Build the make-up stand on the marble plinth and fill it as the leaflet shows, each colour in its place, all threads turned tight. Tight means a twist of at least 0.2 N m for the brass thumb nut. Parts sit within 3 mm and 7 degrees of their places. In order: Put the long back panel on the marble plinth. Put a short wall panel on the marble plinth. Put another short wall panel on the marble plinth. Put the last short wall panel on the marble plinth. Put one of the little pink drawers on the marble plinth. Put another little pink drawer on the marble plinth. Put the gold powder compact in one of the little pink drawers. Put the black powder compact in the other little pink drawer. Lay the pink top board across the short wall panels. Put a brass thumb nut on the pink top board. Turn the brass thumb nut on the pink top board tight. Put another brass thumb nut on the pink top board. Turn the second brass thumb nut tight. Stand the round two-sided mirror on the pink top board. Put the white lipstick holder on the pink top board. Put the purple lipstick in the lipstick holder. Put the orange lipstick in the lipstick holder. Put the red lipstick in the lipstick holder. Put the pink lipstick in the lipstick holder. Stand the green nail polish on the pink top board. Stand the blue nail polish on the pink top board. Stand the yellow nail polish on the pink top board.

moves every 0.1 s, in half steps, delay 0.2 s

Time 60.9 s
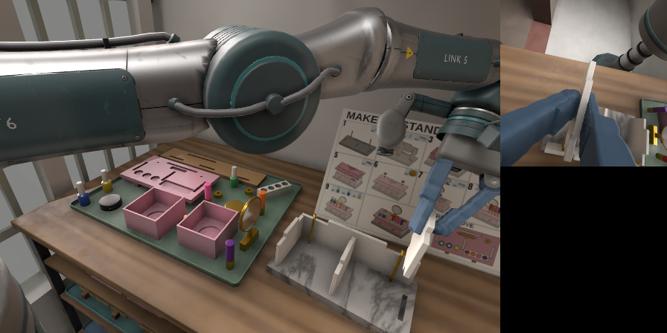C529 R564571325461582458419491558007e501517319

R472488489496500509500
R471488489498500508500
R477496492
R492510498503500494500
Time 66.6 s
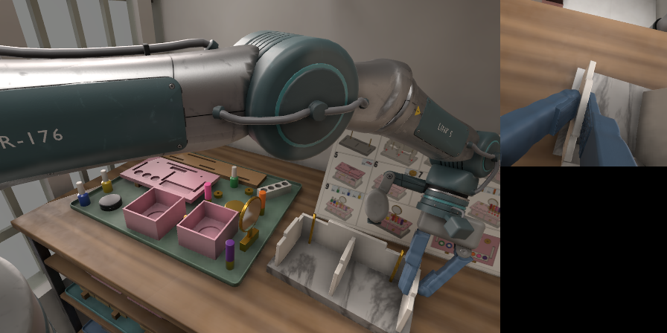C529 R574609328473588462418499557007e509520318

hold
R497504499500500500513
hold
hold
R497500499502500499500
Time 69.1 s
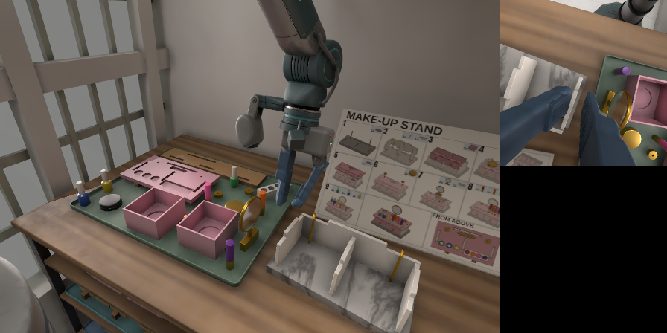C529 R521585359489597479413501550017e472457327

R380526568515494494500
R383536565517496493500
R394552560515496494500
R409570551513496495500
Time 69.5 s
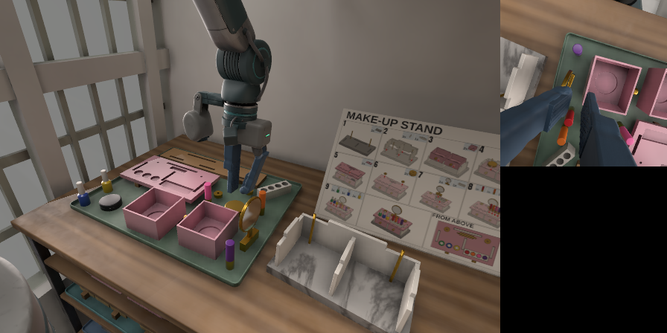C529 R494588374496599490411501546017e458452332

R434574538510498497500
R460562524
R481540511
R493520504503498501500
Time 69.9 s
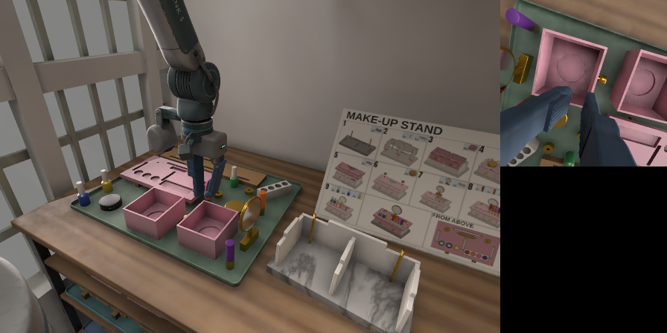C529 R475600385501600498410502544017e450455341

hold
hold
hold
hold
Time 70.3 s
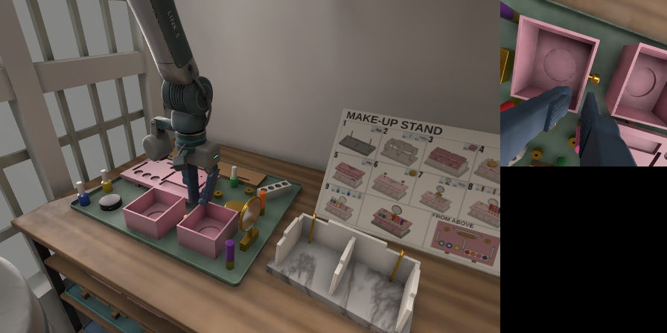C529 R473605386501600499410501544017e450458344

hold
R502502499
R502504499
hold
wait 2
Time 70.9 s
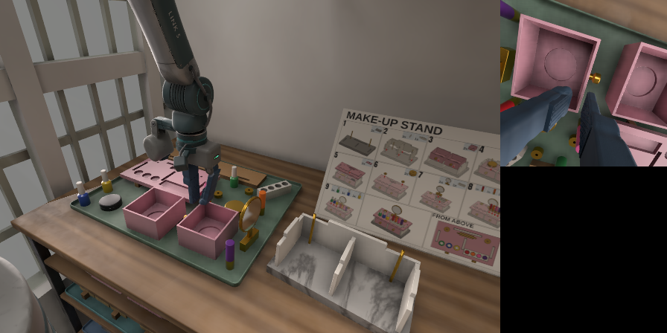C529 R473605387500600499410501544017e450458344

R499510498
R499522498
R499540498
R499548498
R501546497
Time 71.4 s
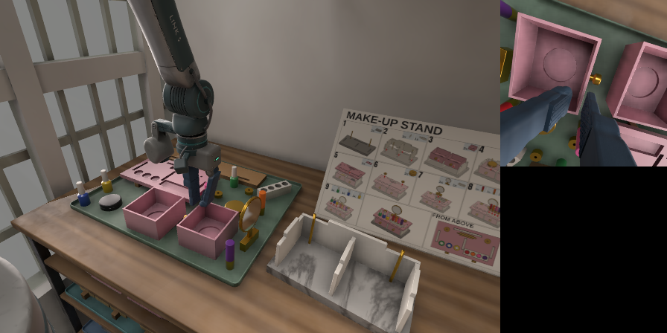C529 R473607386500600499410501544017e451460346

R501532497
R501516497
hold
hold
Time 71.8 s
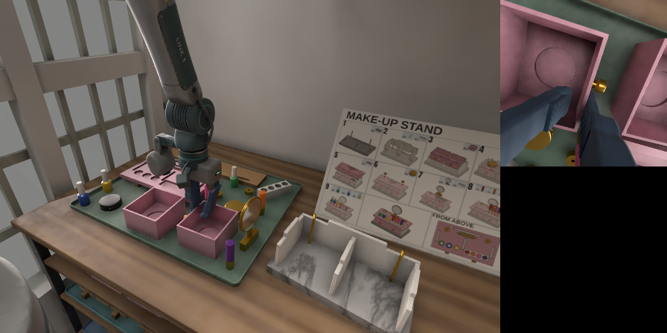C529 R473616386500600499410501544017e453466350

R499502498500500500483
hold
hold
R499500498
hold
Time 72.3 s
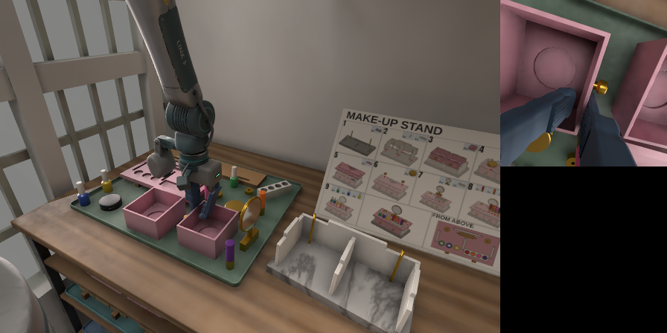C529 R473616386500600499410501544003e453466350

hold
hold
R499488498
R499472498
R499438498
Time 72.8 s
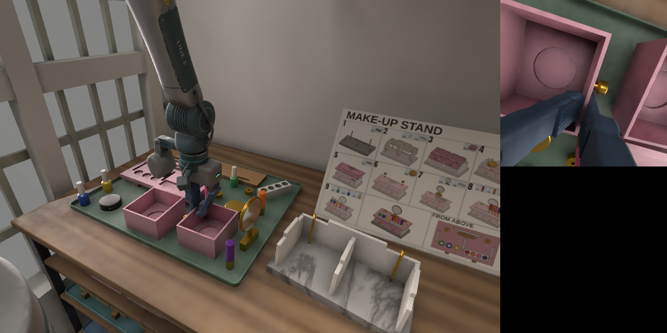C529 R473616386500600500410500544003e454466350

R501406497500498500500
R504378494500496500500
R509368487498490501500
R522372472498478501500
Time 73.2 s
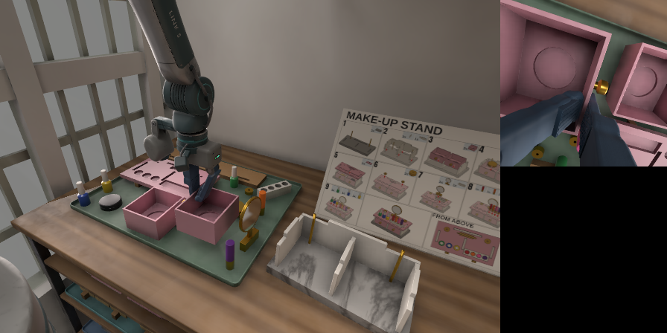C529 R474602386500600500410500543003e451458344

R539392450498464501500
R561432425500446500500
R578474405500432500500
R592512397498422498500
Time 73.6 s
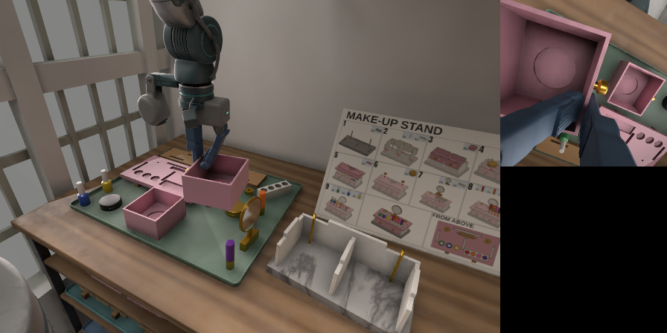C529 R478580381500600500405500530003e446443327

R598534398498418498500
R604548404498416498500
R609552412499416498500
R612552428497418497500
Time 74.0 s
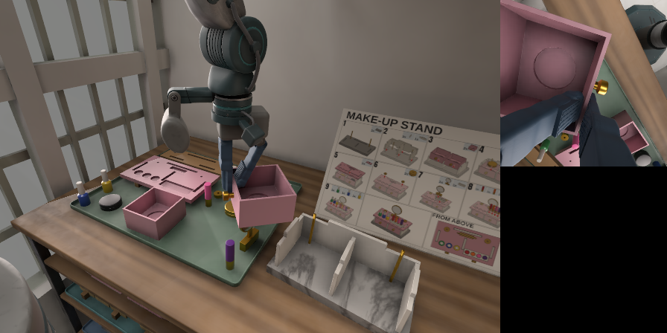C529 R498580360499600501404499471003e454441317

R609548443498424496500
R588536463498442496500
R560522478500460497500
R529510492500480497500
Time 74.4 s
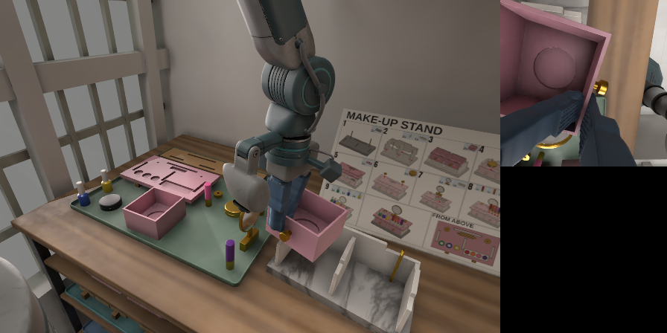C529 R520590346498600500434499425003e470449314

hold
R500502500
R497502499499500498500
hold
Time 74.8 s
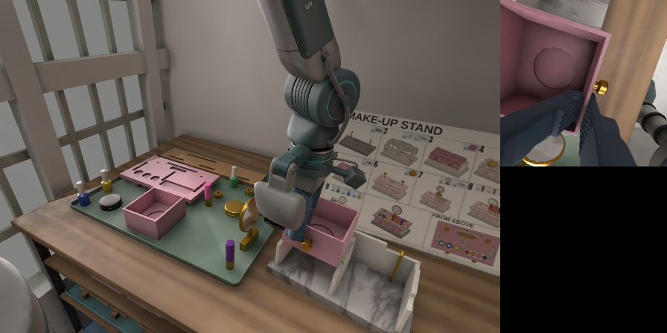C529 R525591344499600500444500417003e475452314

hold
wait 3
R497498499
hold
hold
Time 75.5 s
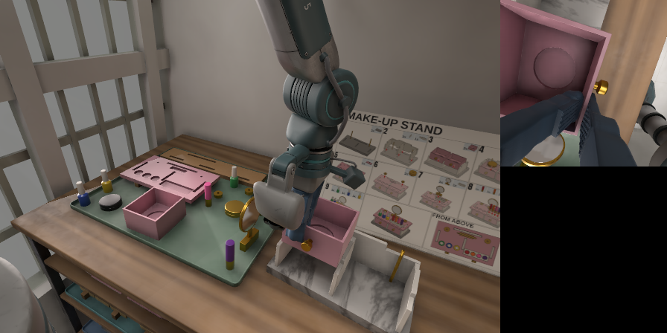C529 R525592344499600500444499417003e475453314

hold
R497504502502500499500
R498506504
R497506507502500499500
R499506506
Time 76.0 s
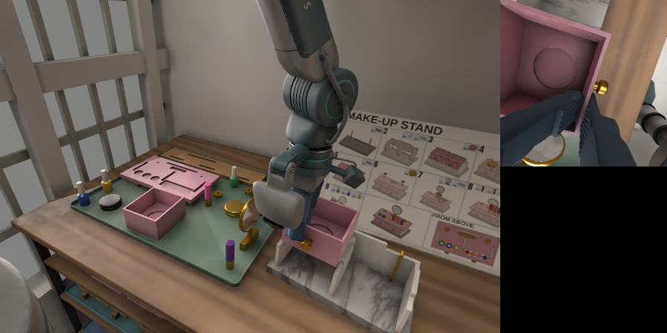C529 R525591344499600500444499417003e475452314

R498508504
R498514501
R499524498
R499536498
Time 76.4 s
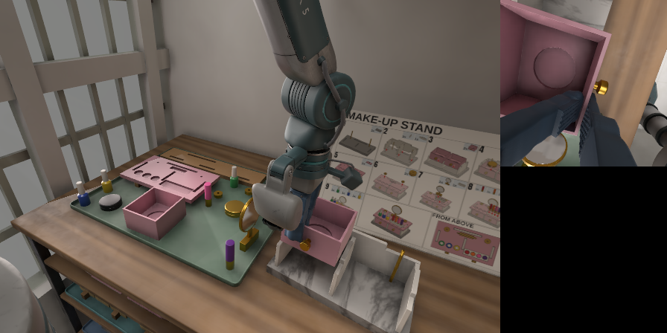C529 R525593346499600500444500417003e476453315

R499552498
R500560500
R500562500
R501556502
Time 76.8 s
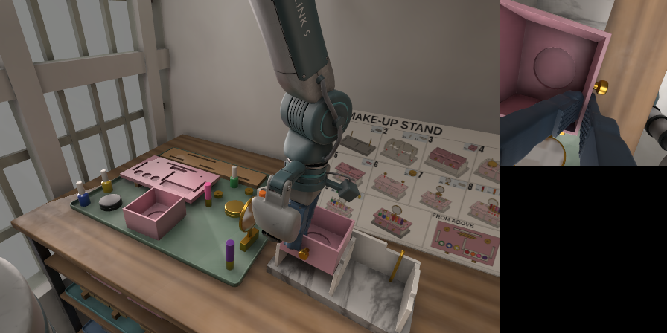C529 R525600346499600501444500417003e479457317

R501540502
R499524503
R498510501
hold
